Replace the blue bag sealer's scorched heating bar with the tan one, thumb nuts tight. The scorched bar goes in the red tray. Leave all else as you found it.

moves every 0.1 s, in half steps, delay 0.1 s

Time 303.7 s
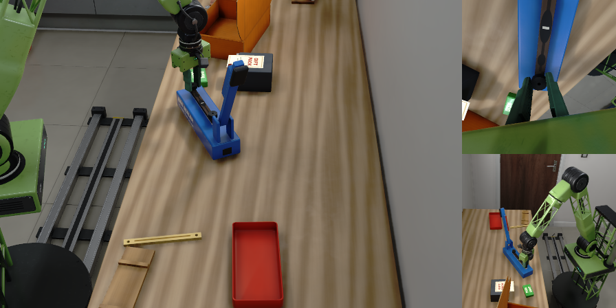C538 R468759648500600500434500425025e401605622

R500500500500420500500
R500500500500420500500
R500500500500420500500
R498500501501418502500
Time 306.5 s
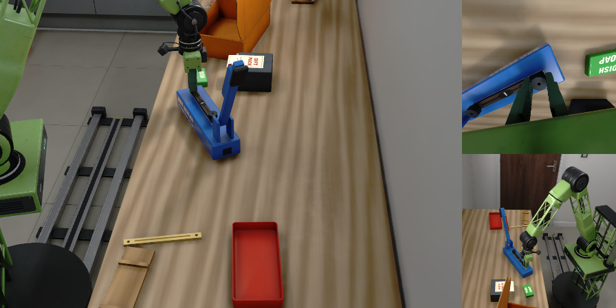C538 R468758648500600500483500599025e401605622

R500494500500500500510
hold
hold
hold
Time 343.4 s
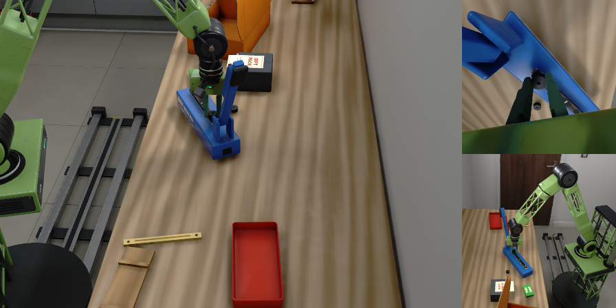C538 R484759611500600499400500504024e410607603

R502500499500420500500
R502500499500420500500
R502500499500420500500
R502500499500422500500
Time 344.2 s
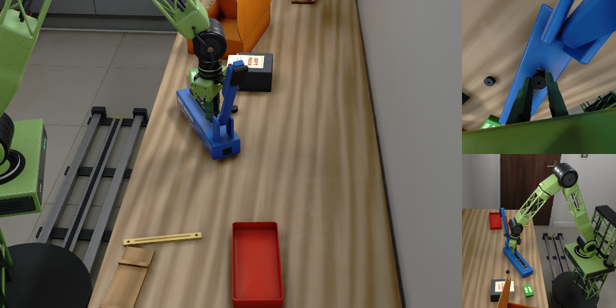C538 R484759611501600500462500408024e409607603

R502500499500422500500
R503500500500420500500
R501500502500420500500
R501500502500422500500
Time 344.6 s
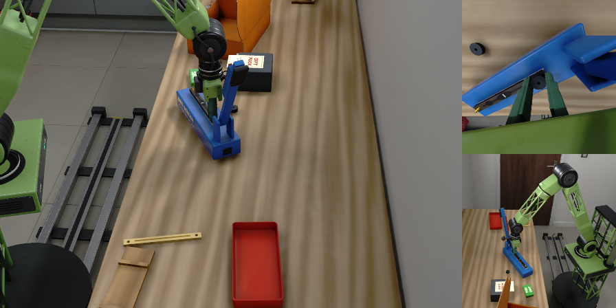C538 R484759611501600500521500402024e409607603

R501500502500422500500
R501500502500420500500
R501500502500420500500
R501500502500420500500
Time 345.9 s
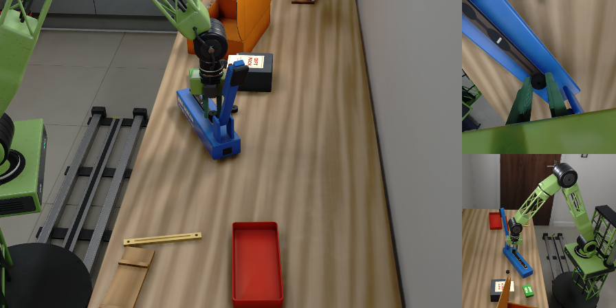C538 R484759611500600501600500492024e410607603

hold
hold
R499500498500516500500
R500500500500548500500
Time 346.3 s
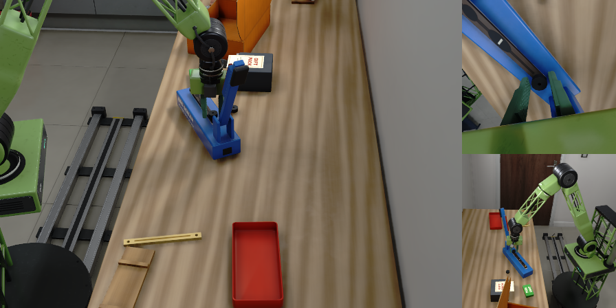C538 R484759611500600501600500492034e410607603

R500500500500572500500
R500500500500578500500
R500500500500578500500
R500500500500580500500
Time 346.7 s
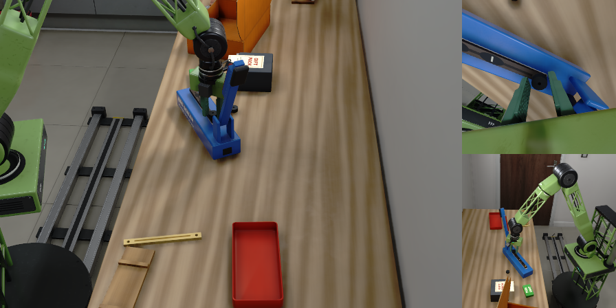C538 R484759611500600501585500448034e410607603

R500500500500580500500
R500500500500578500500
R500500500500578500500
R500500500501580502500
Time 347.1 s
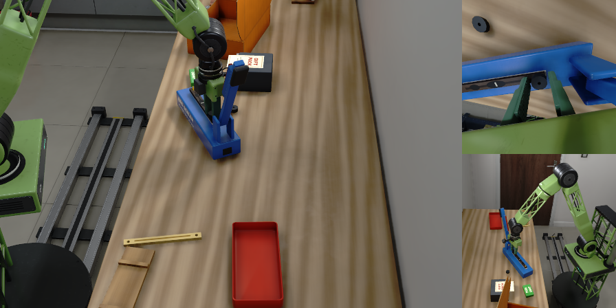C538 R484758611501600500541500409034e409607603

R500500500501580502500
R502500499500578500500
R500500500500578500500
R500500500500580500500
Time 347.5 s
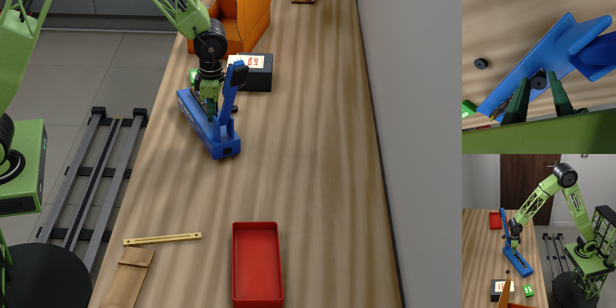C538 R484759611500600500482500402034e410607603

R500500500500580500500
R500500500500578500500
R500500500500578500500
R500500500500580500500
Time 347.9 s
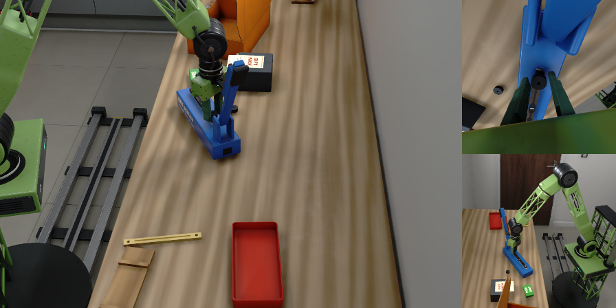C538 R484758611501600500429500429034e409607603

R500500500500580500500
R500500500500578500500
R500500500500578500500
R500500500500580500500
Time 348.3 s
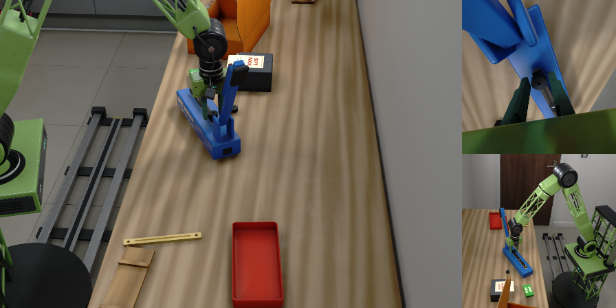C538 R484759611500600500402500482034e410607603

R500500500500580500500
R500500500500578500500
R500500500500578500500
R500500500500580500500
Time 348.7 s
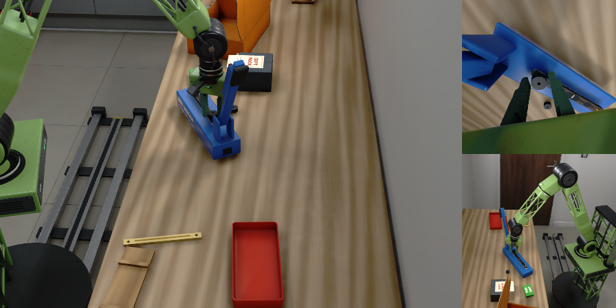C538 R484758611500600500409500541034e410607603

R500500500500580500500
R500500500500578500500
R500502500500576500500
R500500500500552500500
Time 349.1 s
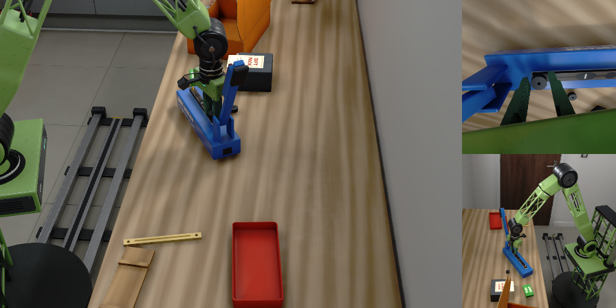C538 R484759611500600500449500586034e410607603

R500500500500520500500
R500500500500504500500
R500500500500500500482
hold
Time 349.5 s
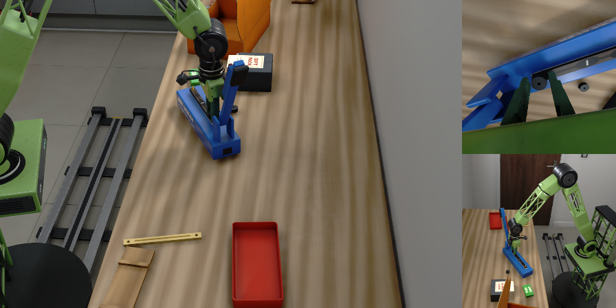C538 R484759611500600500470500595034e410607603

hold
hold
hold
hold
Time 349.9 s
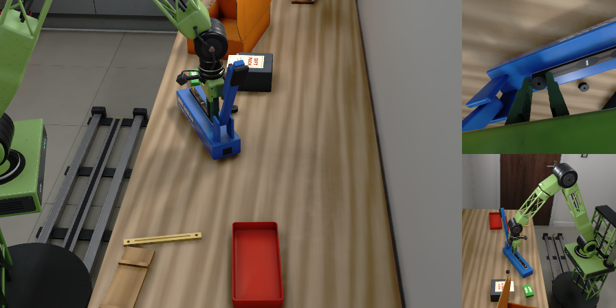C538 R484759611500600500470500595025e410607603

R500500500500498500500
R500500500500474500500
R500500500500442500500
R500500500500424500500
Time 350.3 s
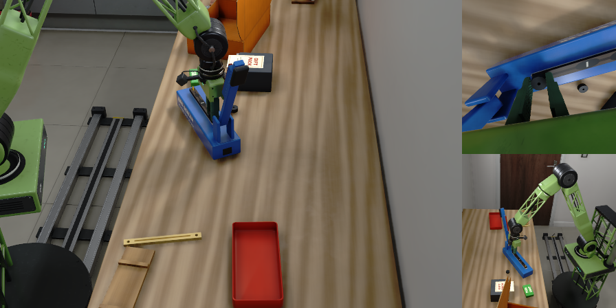C538 R484759611500600500462500593025e410607603

R500500500500420500500
R500500500500420500500
R500500500500420500500
R500500500500422500500
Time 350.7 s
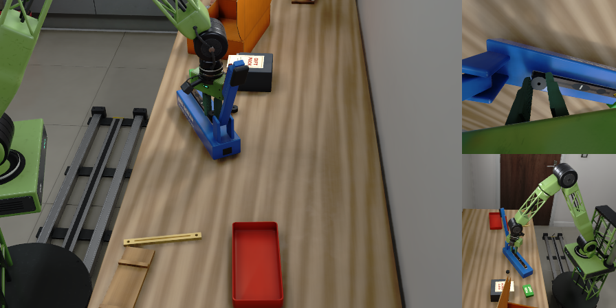C538 R484759611500600500417500556025e410607603

R500500500500422500500
R500500500500420500500
R500500500500420500500
R500500500500422500500
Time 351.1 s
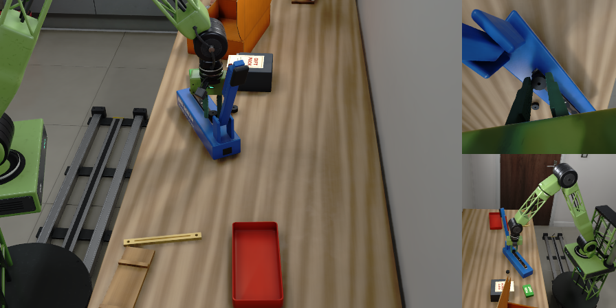C538 R484759611500600500400500499025e410607603

R500500500500422500500
R500500500500420500500
R500500500500420500500
R500500500500420500500
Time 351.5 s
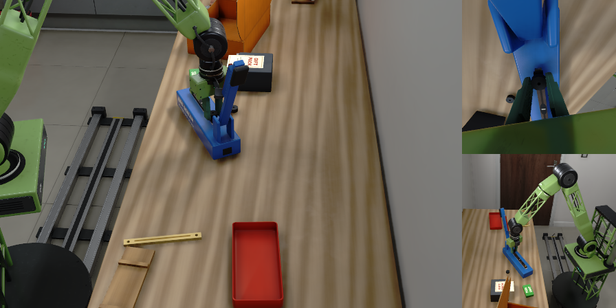C538 R484759611500600500418500442025e410607603

R500500500500420500500
R500500500500422500500
R500500500500422500500
R500500500500420500500
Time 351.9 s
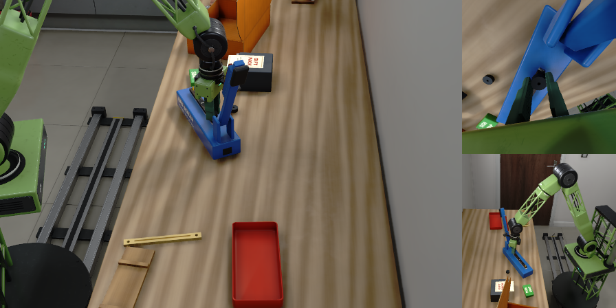C538 R484759611500600500465500406025e410607603

R500500500500420500500
R500500500500422500500
R500500500500422500500
R500500500500420500500
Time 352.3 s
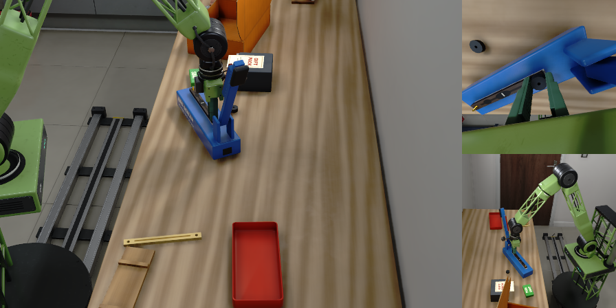C538 R484759611500600500525500403025e410607603

R500500500500420500500
R500500500500420500500
R500500500500420500500
R500500500500422500500
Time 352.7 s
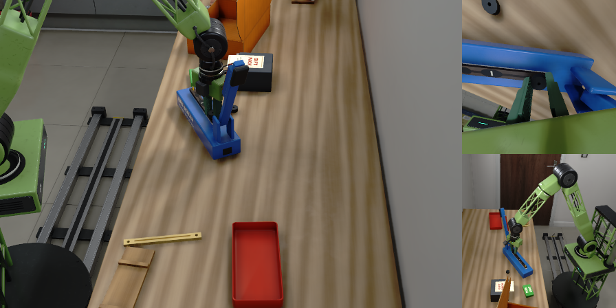C538 R484759611500600500576500435025e410607603

R500500500500422500500
R500500500500430500500
R500500500500460500500
hold
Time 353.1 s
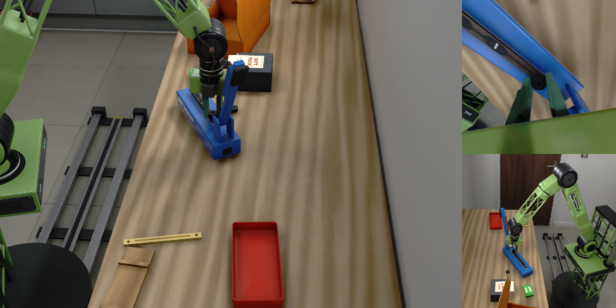C538 R484759611500600500599500486025e410607603

hold
R500500500500500500510
hold
hold
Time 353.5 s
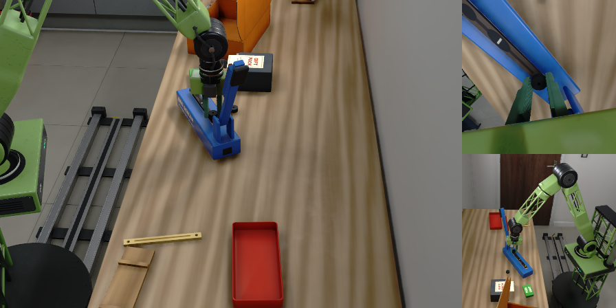C538 R484759611500600500600500491026e410607603

hold
R500500500500502500500
R500500500500524500500
R500500500500556500500
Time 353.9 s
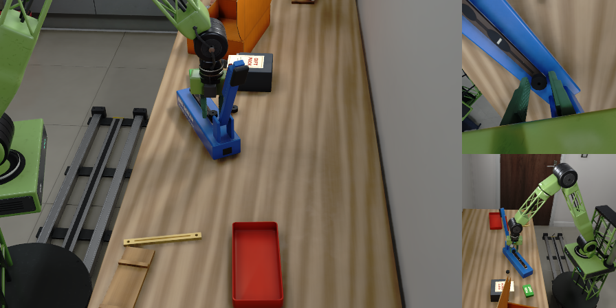C538 R484759611500600500600500491035e410607603

R500500500500574500500
R500500500500578500500
R500500500500580500500
R500500500500580500500
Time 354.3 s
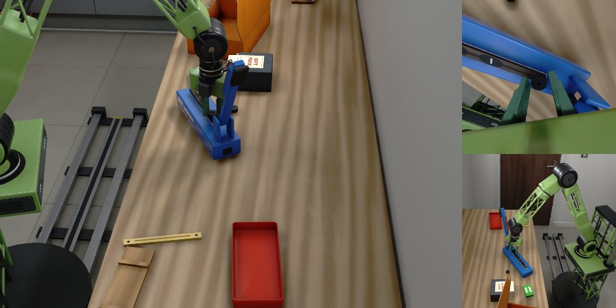C538 R484759611500600500583500444035e410607603

R500500500500580500500
R500500500500578500500
R500500500500578500500
R500500500500580500500
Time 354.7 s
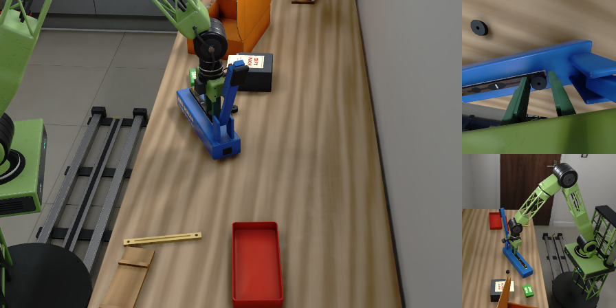C538 R484758611500600500537500407035e410607603

R500500500500580500500
R500500500500578500500
R500500500500578500500
R500500500500580500500
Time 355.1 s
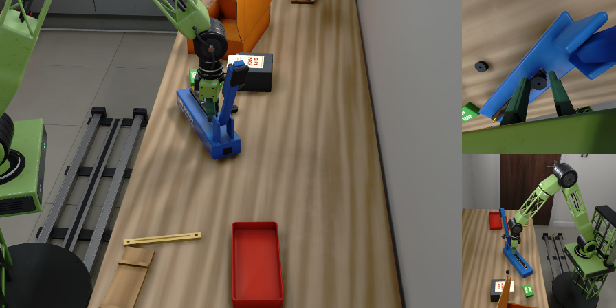C538 R484758611500600500477500403035e410607603

R500500500500580500500
R500500500500578500500
R500500500500578500500
R500500500500580500500
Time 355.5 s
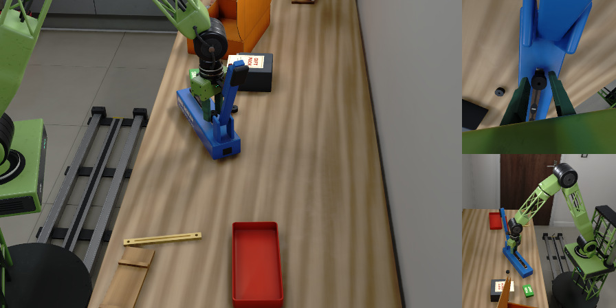C538 R484758611500600500426500433035e410607603

R500500500500580500500
R500500500500578500500
R500500500499578498500
R500500500499580498500
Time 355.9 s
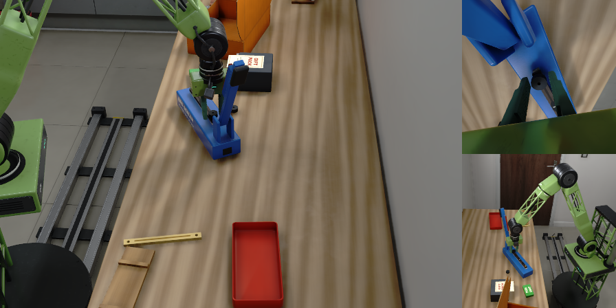C538 R484758611500600500401500487035e410607603

R500500500500580500500
R500500500500578500500
R500500500500578500500
R500500500500580500500
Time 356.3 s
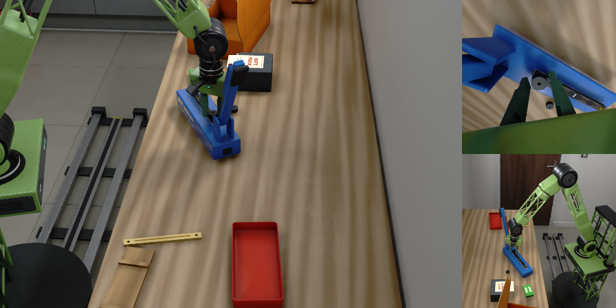C538 R484759611500600499411500546035e410607603

R500500500500580500500
R498500501500578500500
R500500500500570500500
R500500500500542500500
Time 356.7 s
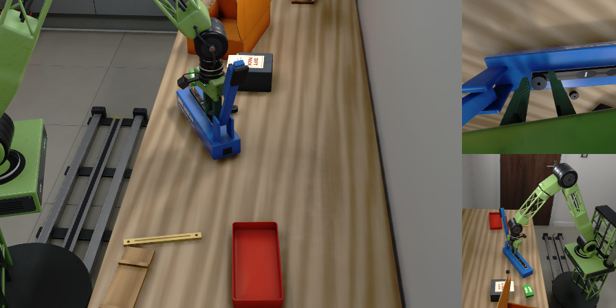C538 R484758611500600499453500588035e410607603

R500500500500514500500
hold
R500500500500500500481
R500500500
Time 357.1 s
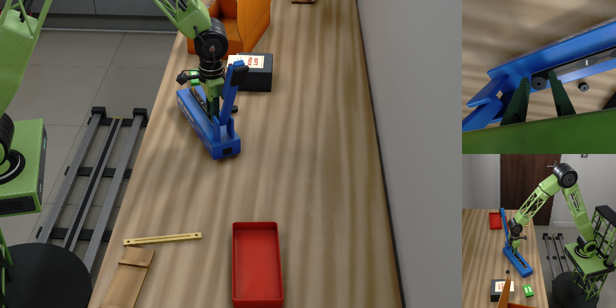C538 R484759611499600500470500595035e410607603

hold
hold
hold
hold
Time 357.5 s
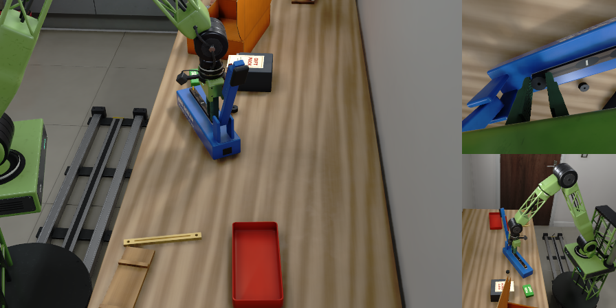C538 R484758611499600500470500595024e410607603

R501500502500492500500
R501500502500462500500
R500500500500434500500
R500500500500422500500
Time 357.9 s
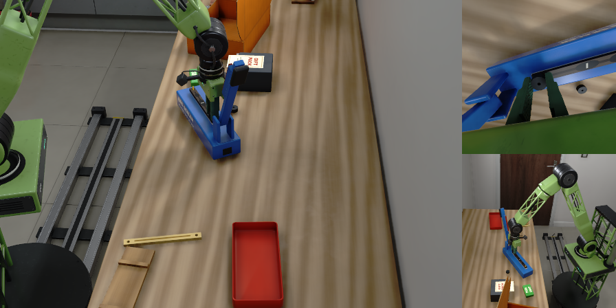C538 R484758611500600499459500591024e410607603

R501500502500420500500
R501500502500420500500
R501500502500420500500
R501500502500422500500
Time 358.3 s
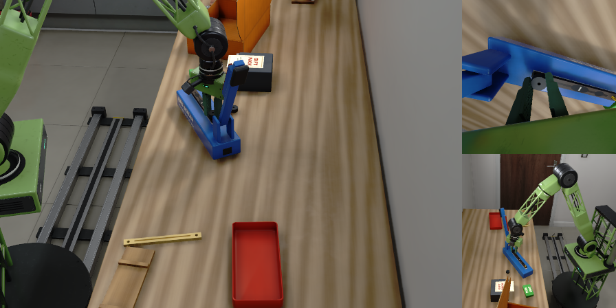C538 R484758611500600499415500552024e410607603

R501500502500422500500
R501500502500420500500
R501500502500420500500
R501500502500420500500
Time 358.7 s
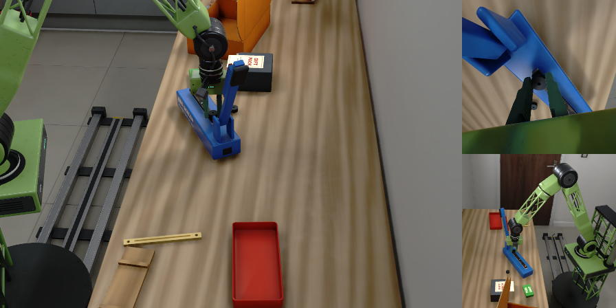C538 R484758611500600499400500494024e410607603

R501500502500420500500
R501500502500422500500
R500500503500422500500
R498500501500420500500
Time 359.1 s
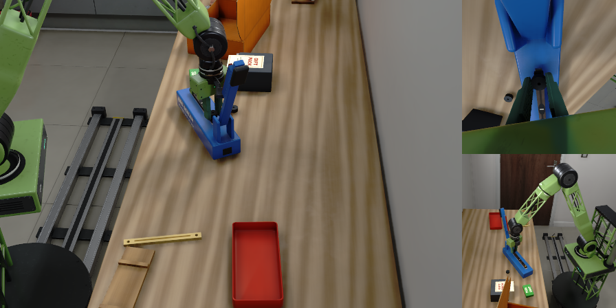C538 R484758611501600500421500439024e409607603

R498500501500420500500
R498500501500422500500
R498500501500422500500
R498500501500420500500
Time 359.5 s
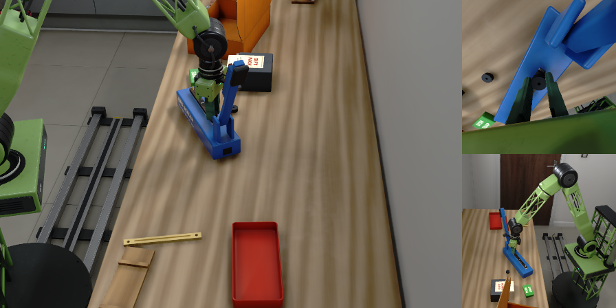C538 R484758611501600500470500405024e409607603

R498500501500420500500
R498500501500420500500
R498500501500422500500
R498500501500422500500
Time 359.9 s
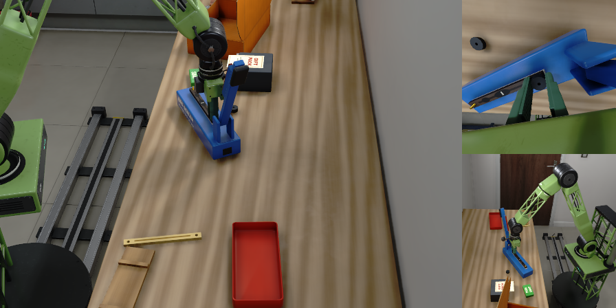C538 R484758611501600500530500404024e409607603

R500500500500420500500
R500500500500420500500
R500500500500420500500
R500500500500422500500
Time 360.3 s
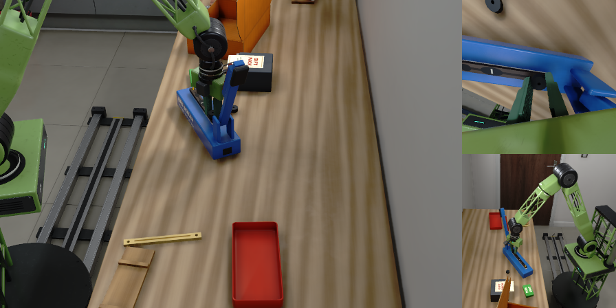C538 R484758611500600501578500438024e410607603

R500500500500422500500
R500500500500438500500
R500500500500470500500
hold
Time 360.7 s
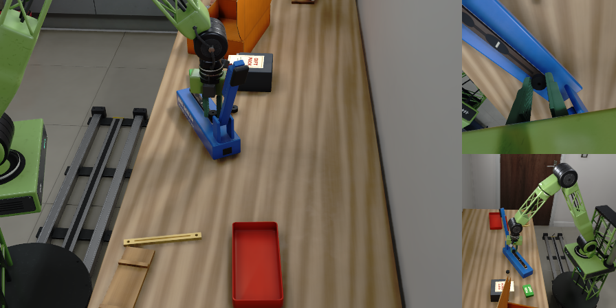C538 R484758611500600501599500488024e410607603

hold
R500500500500500500510
hold
hold
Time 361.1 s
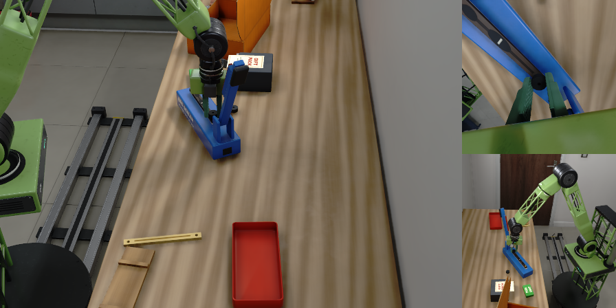C538 R484758611500600501600500492024e410607603

hold
R500500500500506500500
R500500500500534500500
R500500500500564500500
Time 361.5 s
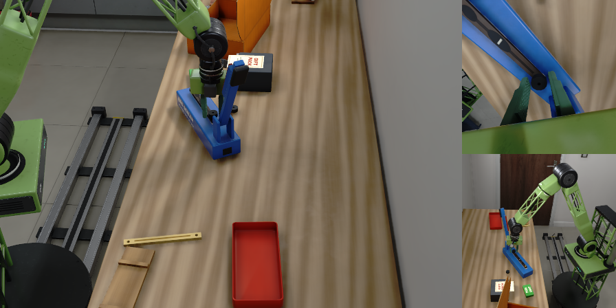C538 R484758611500600501599500490034e410607603

R500500500500576500500
R500500500500578500500
R500500500500580500500
R500500500500580500500
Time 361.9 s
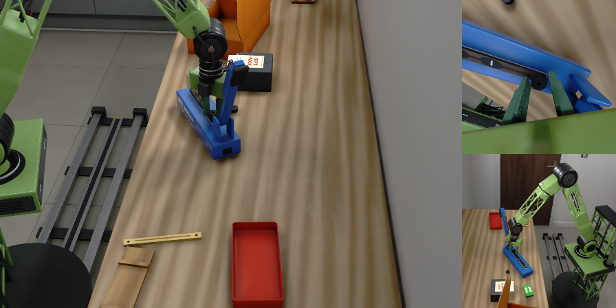C538 R484758611500600501581500441034e409607603

R500500500500580500500
R500500500500578500500
R500500500500578500500
R500500500500580500500
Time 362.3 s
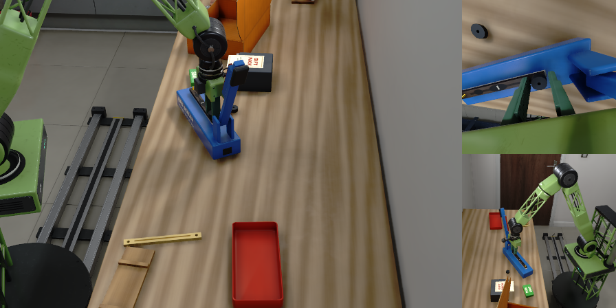C538 R484758611501600500532500405034e409607603

R500500500500580500500
R500500500500578500500
R500500500500578500500
R500502500500580500500
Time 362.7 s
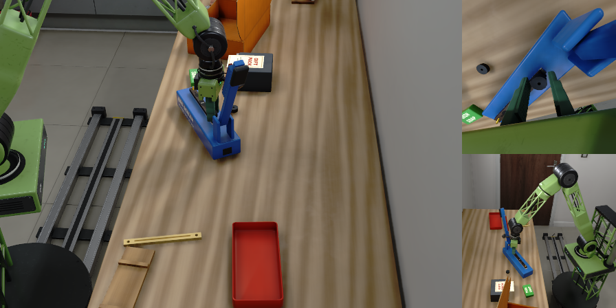C538 R484758611501600500473500404034e409607603

R500502500500580500500
R500500500500578500500
R500498500500578500500
R500500500502580499500
